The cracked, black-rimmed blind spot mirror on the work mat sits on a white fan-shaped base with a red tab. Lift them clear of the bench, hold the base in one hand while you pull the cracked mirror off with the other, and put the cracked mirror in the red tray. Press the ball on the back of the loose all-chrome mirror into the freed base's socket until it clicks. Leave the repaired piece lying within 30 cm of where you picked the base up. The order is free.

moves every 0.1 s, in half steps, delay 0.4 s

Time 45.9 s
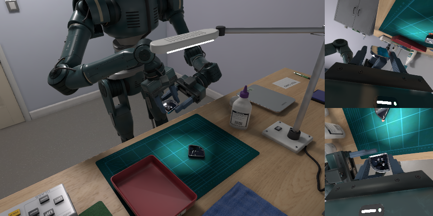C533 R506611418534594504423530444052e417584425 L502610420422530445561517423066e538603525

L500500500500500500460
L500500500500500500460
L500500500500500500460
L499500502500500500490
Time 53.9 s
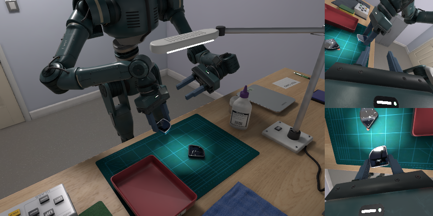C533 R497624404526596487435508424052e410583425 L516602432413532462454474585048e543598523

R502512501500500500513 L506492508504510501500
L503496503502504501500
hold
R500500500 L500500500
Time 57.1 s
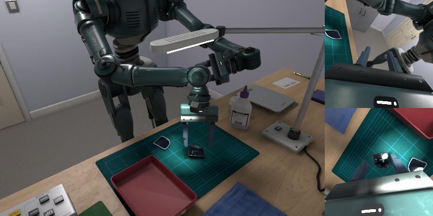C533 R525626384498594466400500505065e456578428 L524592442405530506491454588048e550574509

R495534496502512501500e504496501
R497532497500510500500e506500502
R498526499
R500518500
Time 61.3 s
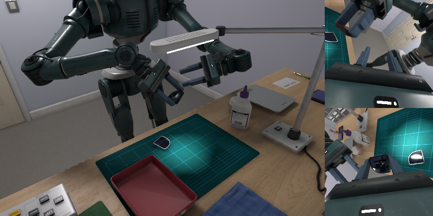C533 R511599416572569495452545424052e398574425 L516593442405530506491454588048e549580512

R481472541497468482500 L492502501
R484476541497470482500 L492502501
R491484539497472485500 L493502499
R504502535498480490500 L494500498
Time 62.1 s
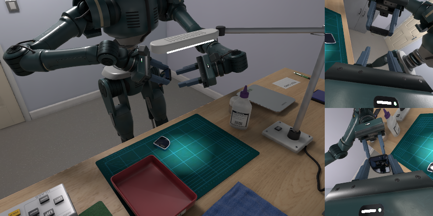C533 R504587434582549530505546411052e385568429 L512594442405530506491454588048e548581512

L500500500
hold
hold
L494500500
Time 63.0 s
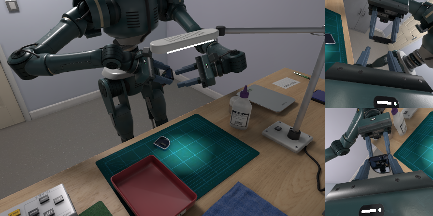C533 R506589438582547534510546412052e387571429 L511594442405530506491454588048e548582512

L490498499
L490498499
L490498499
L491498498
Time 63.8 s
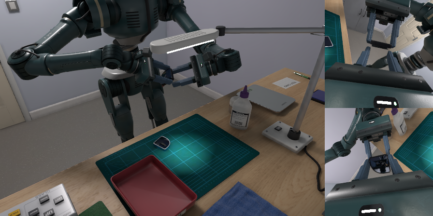C533 R506589438582547534510546412052e387571429 L507593442405531505490454588048e547584513

L491498498
R500502500 L488498498
R500500500 L502500501
L504498501500500500500
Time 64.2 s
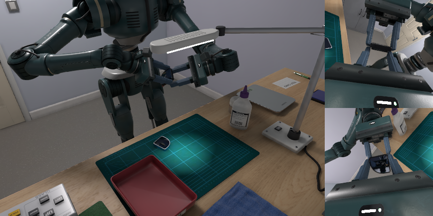C533 R506589438582547534510546412052e387571429 L504593441405531505490454588048e546584512

hold
hold
hold
hold
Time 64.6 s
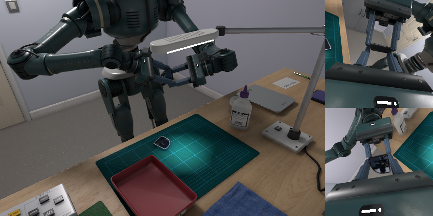C533 R506589437582547534510546412052e387571429 L503593441405531505490455588048e546584512

L500500500500500500492
hold
hold
L500500500500500500492
hold
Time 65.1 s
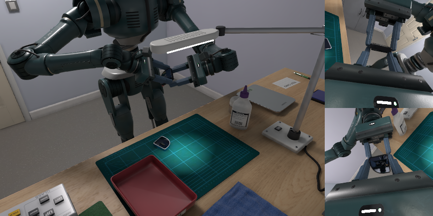C533 R506589437582547534510546412052e387571429 L504593441405531505490454588048e546584512

L500500500500500500492
hold
hold
R495496496
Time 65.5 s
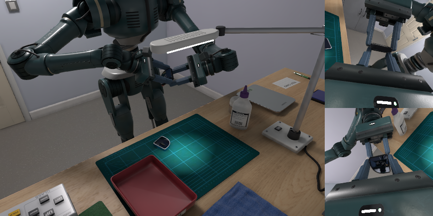C533 R506589438582547534510546412052e387571429 L504593441405531505490454588041e546584512

R492490494
R489488491
R489486491
R491486489
R491486489
R490486487
R490484487
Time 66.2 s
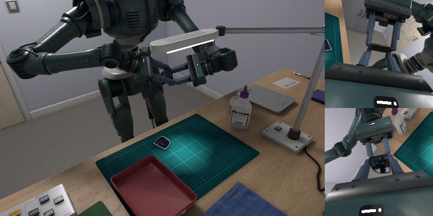C533 R505588437581547534510546412052e386570429 L503592441405531505490455589041e546584512

R490484487
R490484487
hold
hold
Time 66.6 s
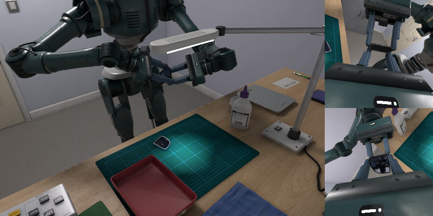C533 R504587437581547535510547412052e386569429 L502591440405530505490455589041e545584512

R490486487
R489484485
hold
R489486488
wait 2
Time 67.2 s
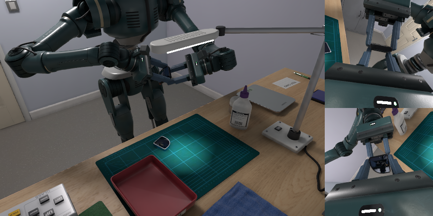C533 R504587437581547535511547412052e386569429 L502591440405529505491456589041e545584512

hold
R491492489500502500500
R484486476500506503500
R482498459499514510500
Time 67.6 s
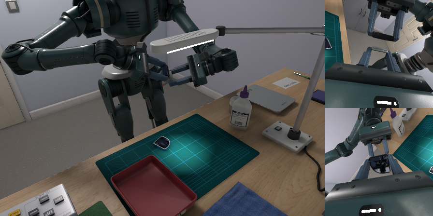C533 R502585435582547533510546412052e384567429 L504593441405531505490454588041e546584512

R487514444500520516500
R490528437500526518500
R492534435502530520500
R493536434502530520500
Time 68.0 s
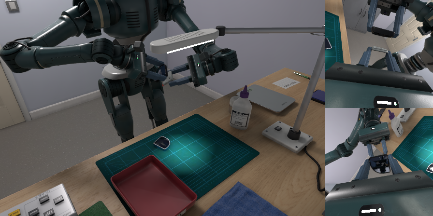C533 R500583432582548532507546412052e382564430 L504593441405531505490454588041e546584512

R494536435499530520500
R493536437499530520500
R492534435502530520500
R492536435502530520500
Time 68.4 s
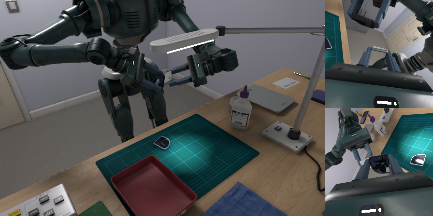C533 R498588419580558517485546413052e382562429 L504593441405531505490454588041e546584512

R490534437499530520500
R490534437499530520500
R490534437499530520500
R489534438500530521500
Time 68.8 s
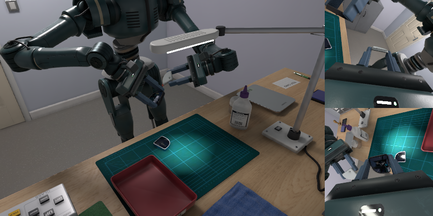C533 R496596405572570500459543420052e385564428 L504593441405531505490454588041e546584512

R489534438500530521500
R489534438499530520500
R487534437499528520500
R487532437500528518500
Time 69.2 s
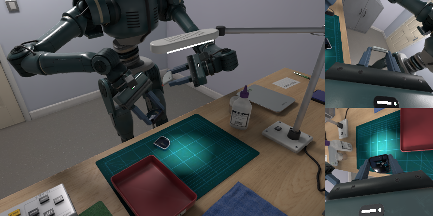C533 R493604391559580485436535432052e391567425 L504593441405531505490454588041e546584512

R489532438500530518500
R488534440500530521500
R488532440500530521500
R489532441499528520500
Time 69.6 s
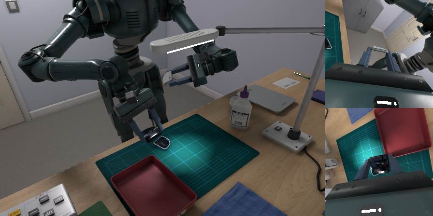C533 R491612377541588475418524448052e401571422 L504593441405531505490454588041e546584512

R490534447499526517500
R491538461500520513500
R495544478499512507500
R498548490
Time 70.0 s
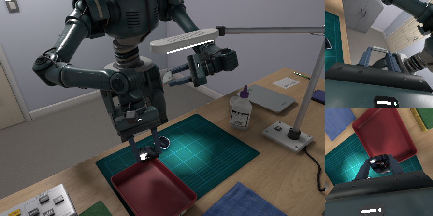C533 R488619363521593469406511469052e413573420 L504593441405531505490454588041e546584512

R498546499
R500532500500500500500
R500518500500500500513
R502508501
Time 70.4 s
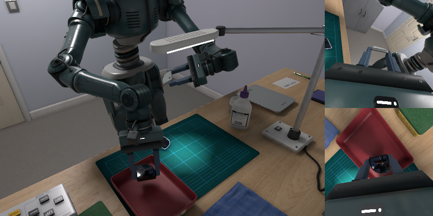C533 R486627355506594466401501484052e423574419 L504593441405531505490454588041e546584512

hold
hold
hold
hold
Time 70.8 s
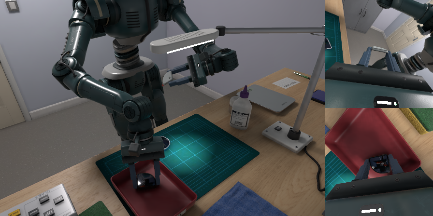C533 R486635354506594466401500484054e425577420 L504593441405531505490454588041e546584512

hold
R500486500
R499468502
R500454506500504500500
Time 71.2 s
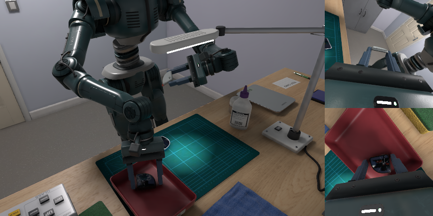C533 R486635354506594466401500484065e425577420 L504593441405531505490454588041e546584512

R503452515500510500500
R509468536502520501500
R512490554503530500500
R514504564503536500500
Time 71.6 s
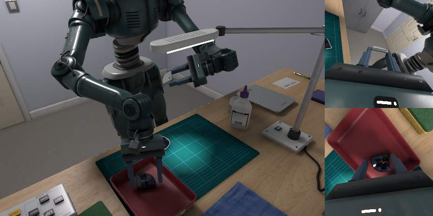C533 R486632355506594466401501484065e424576420 L504593441405531505490454588041e546584512

R514506564503538500500
R516506565503536500500
R516504565503536500500
R516504565503536500500
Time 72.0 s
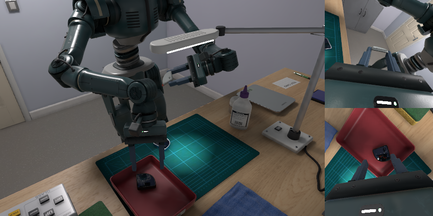C533 R487625362501594467400501499065e423575420 L504593441405531505490454588041e546584512

R514504567503538500500
R514506567503538500500e520506504
R514504564503536500500e518492497
R513502553503528500500e517488496
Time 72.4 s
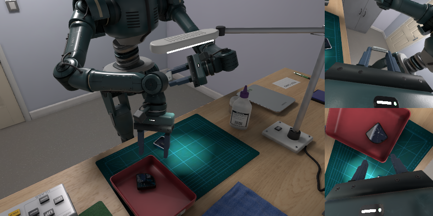C533 R491626376492595469404501527065e426578421 L504593441405531505490454588041e546584512

R510502537503520500500e514496499
R503502518
R500502506501504498500
hold
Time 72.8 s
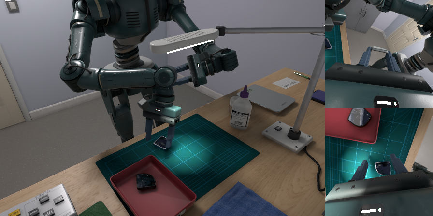C533 R494627391484595474415501552065e430580422 L504593441405531505490454588041e546584512

R500500500500500500500
R501502498
R501512498
R501522498500498500500
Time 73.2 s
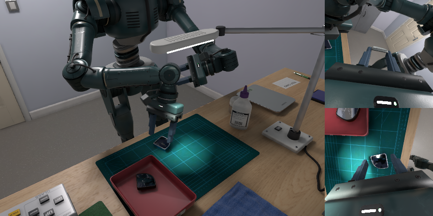C533 R495627396482596476420500560065e432580422 L504593441405531505490454588041e546584512

R501532498
R501532498
R503526500
R500516500
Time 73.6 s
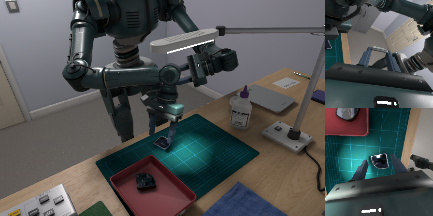C533 R496628396482596476420500560065e432580422 L504593441405531505490454588041e546584512

R500508500
hold
hold
R500500500500500500460
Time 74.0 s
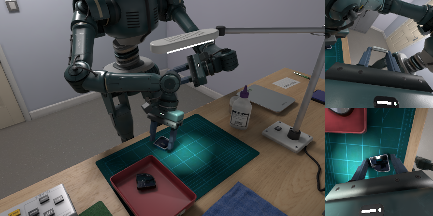C533 R496634396483596476420500560065e432582423 L504593441405531505490454588041e546584512

R500500500500500500460
R500500500500500500460
R500500500500500500460
R500500500500500500490
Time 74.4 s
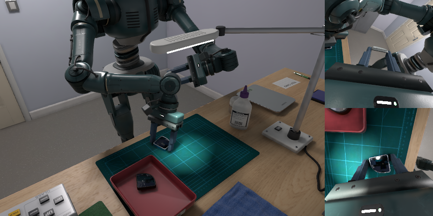C533 R496636396483596476420500560065e432582423 L504593441405531505490454588041e546584512

R500500500500500500490
R500500500500500500490
hold
hold
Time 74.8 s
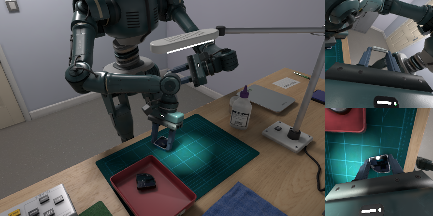C533 R496636396483596476420500560052e432582423 L504593441405531505490454588041e546584512

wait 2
R500482500
R500466500500498500500
R499454502500494497500
R498452506498488496500
R501462511496480492500
R500474516495472488500
R500480518496468486500
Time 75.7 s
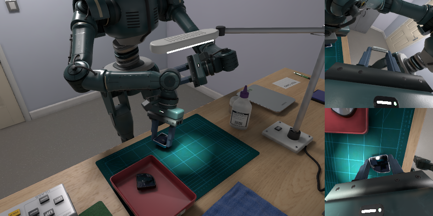C533 R496631396483596476419501559052e432581423 L504593441405531505490454588041e546584512

R500482518494466485500
R500482521494466485500
R500482521496466486500
R502480520496466486500
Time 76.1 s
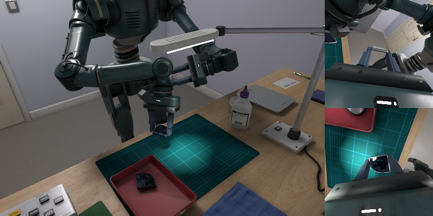C533 R496623399495596471410509544052e426578421 L504593441405531505490454588041e546584512

R500482521494466485500
R499482523494468485500
R500480521494468485500
R500480521494466485500
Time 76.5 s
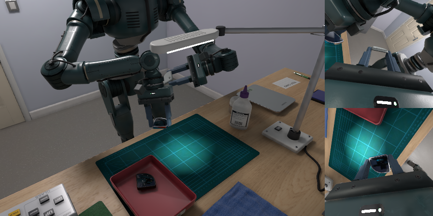C533 R496619403514594468404520518052e416577421 L504593441405531505490454588041e546584512

R500480521496466486500
R499480523496468486500
R501480524494468485500
R501480524494466485500
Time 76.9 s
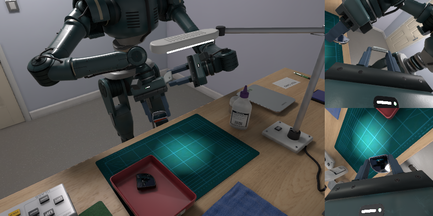C533 R496615408532590470405532493052e406574422 L504593441405531505490454588041e546584512

R498480524494466485500
R498480524496466486500
R499480526496466486500
R499480526494466485500
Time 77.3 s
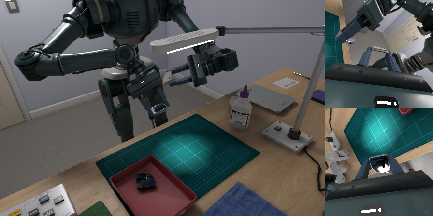C533 R496611412547585475413540471052e396570424 L504593441405531505490454588041e546584512

R497480526494468485500
R497478526494468485500
R498478527494466485500
R497480526496466486500
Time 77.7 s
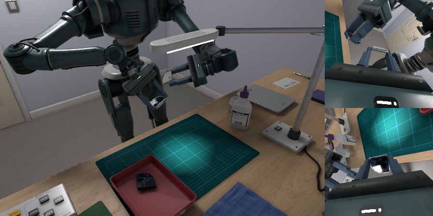C533 R496606419562577488431548446052e388565426 L504593441405531505490454588041e546584512

R497480526496466486500
R497480526494464485500
R495480527494466485500
R495478527494466485500
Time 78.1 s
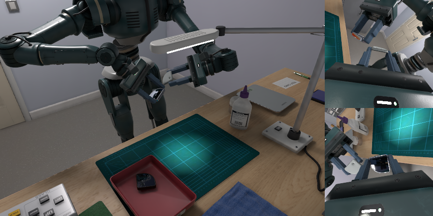C533 R496601424572569502452551429052e382560429 L504593441405531505490454588041e546584512

R495478527494466485500
R494480526494466485500
R492482528494466485500
R495484522495472488500
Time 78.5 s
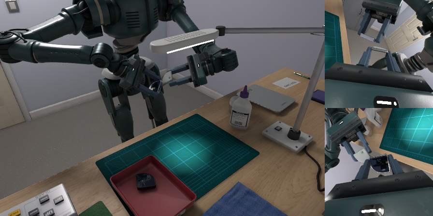C533 R495597430577561518478552418052e379557430 L504593441405531505490454588041e546584512

R497488516496480492500
R498494509500490494500
hold
R500500500500500500500
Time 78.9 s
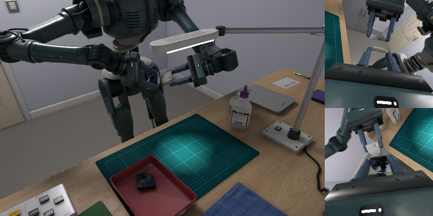C533 R494592436577554535505550413052e378557431 L504593441405531505490454588041e546584512

hold
R503498500
R511496499
R524492497
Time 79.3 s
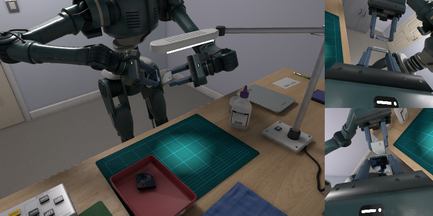C533 R493591437576552540512549414052e378557431 L504593441405531505490454588041e546584512

R539488497e537526481
R548484496e548528477
R539488497497500500500e538522482
R527496499e525516489
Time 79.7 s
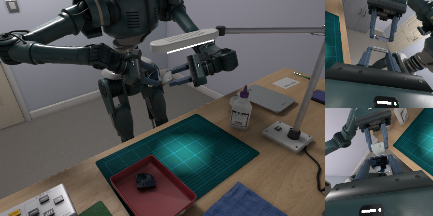C533 R495590437576552540512549413052e379558430 L504593441405531505490454588041e546584512

R516502503e515508494
R509506505e508504496
R508510506
R509510508
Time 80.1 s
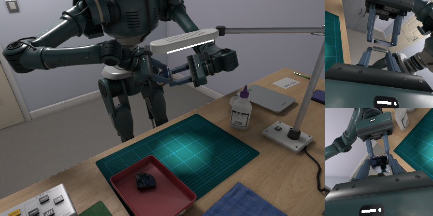C533 R504588436575552540512548413052e388564426 L504593441405531505490454588041e546584512

R509510508
R508512509
R508512509
R508512509
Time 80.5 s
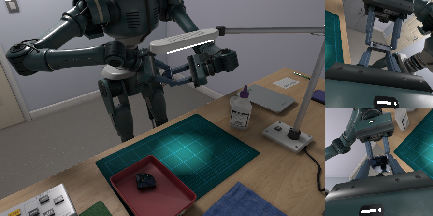C533 R506589437576552539512548413052e390565425 L504593441405531505489454588041e546584512

R508512512503498500500
R508512512
R508512509
R506510508
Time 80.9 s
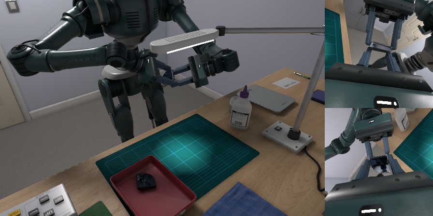C533 R507590437576552539512547413052e391566425 L505594441405532505489453588041e547584513

R506510508
hold
R506510508
hold
hold
